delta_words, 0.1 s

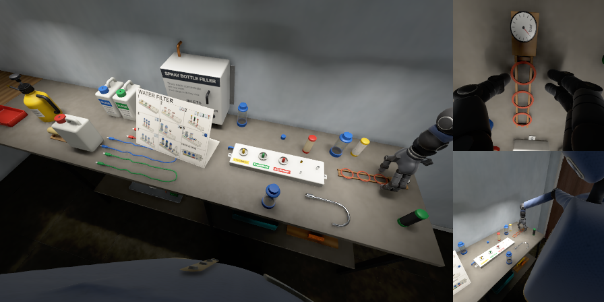R 720 790 447, 0 100 0, -23 0 -97, 70, tips 0 -47 177, 15 46 178, -15 46 178. Base. Camera 835, -1 80 61, 100 1 0

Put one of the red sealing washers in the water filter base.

R right 2 down 3 away 3t500499500i500500500m500500500 B500500500
